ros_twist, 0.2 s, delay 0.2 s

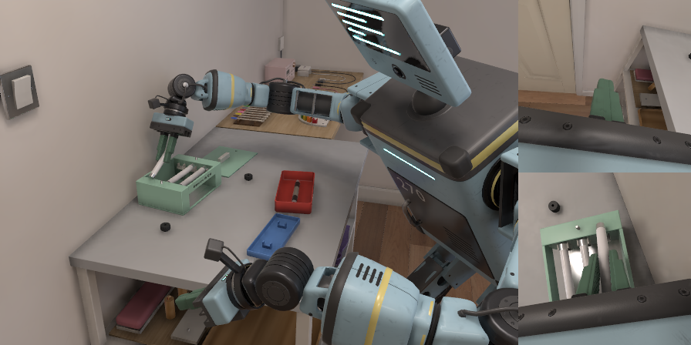R 594 -525 116, 41 38 -83, 67 -74 0, 15. L 704 109 125, 58 -64 -50, -74 -67 0, 0. Base. Camera 847 778 683, -35 -83 -43, -92 39 0

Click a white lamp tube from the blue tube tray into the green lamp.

right_twist: {linear: {x: -0.005, y: -0.009, z: -0.021}, angular: {x: 0.00, y: 0.00, z: 0.00}}
right_gripper: {position: 0.000}
left_twist: {linear: {x: 0.000, y: 0.000, z: 0.000}, angular: {x: 0.00, y: 0.00, z: 0.00}}
left_gripper: {position: 0.000}
cmd_vel: {linear: {x: 0.000, y: 0.000}, angular: {z: 0.00}}
